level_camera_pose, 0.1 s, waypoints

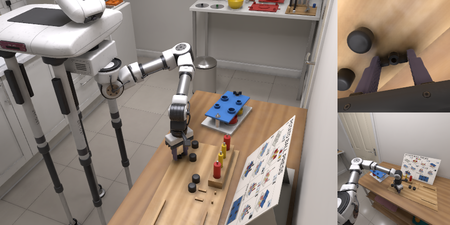R -7 941 1003, 0 100 1, -83 0 -55, 43. Base. Camera 967, -3 58 81, 100 6 0
R498735501500600501417500445043 B500500500

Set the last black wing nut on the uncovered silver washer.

R498735501500600501416500445030
